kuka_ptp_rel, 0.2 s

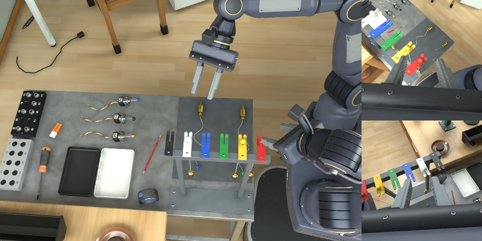R joints -40 22 -19 70 30 72 116, 478 42 519, 13 73 -67, 99 -17 0, 34. L joints 13 -35 28 109 16 71 150, 279 115 502, 50 -41 -76, -63 -78 0, 50. Torso joints 541. Camera 370 551 1370, 15 -43 -89, -97 -24 -5

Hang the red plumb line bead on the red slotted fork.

L: PTP_REL {A1 0.38, A2 0.41, A3 0.32, A4 -2.41, A5 -0.17, A6 1.87, A7 0.56}
